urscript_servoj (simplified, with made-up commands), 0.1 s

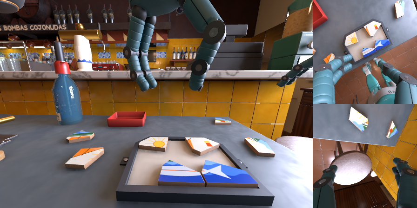R joints 32 91 11 131 77 -94 36, 441 -383 159, 41 -15 -90, 90 24 37, 126, tips 0 -75 146, 12 74 147, -12 74 147. L joints 116 41 -58 123 -83 98 -14, 352 -12 187, 13 -10 -99, -53 -85 2, 61, tips 0 40 145, 12 -38 147, -12 -38 146. Torso joints 403. Base. Camera 192 2 184, 98 2 -21, 2 -100 0
right: servoj([0.5556, 1.5949, 0.1854, 2.2903, 1.3410, -1.6350, 0.6238])
right: rq_move(0)
right: set_thumb([0.000, -0.075, 0.146])
right: set_index([0.012, 0.074, 0.147])
right: set_middle([-0.012, 0.074, 0.147])
left: servoj([2.0170, 0.7170, -1.0195, 2.1518, -1.4561, 1.7047, -0.2369])
left: rq_move(132)
left: set_thumb([0.000, 0.040, 0.145])
left: set_index([0.012, -0.038, 0.147])
left: set_middle([-0.012, -0.038, 0.146])
set_torso([0.403])
set_base([0.000, 0.000, 0.0000])

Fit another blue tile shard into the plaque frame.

right: servoj([0.5577, 1.5978, 0.1880, 2.2912, 1.3440, -1.6370, 0.6254])
left: servoj([2.0118, 0.8697, -1.0078, 2.1968, -1.3353, 1.7310, -0.0333])
left: set_thumb([0.000, 0.039, 0.145])
left: set_index([0.012, -0.039, 0.147])
set_torso([0.402])
set_base([0.000, 0.000, -0.0001])
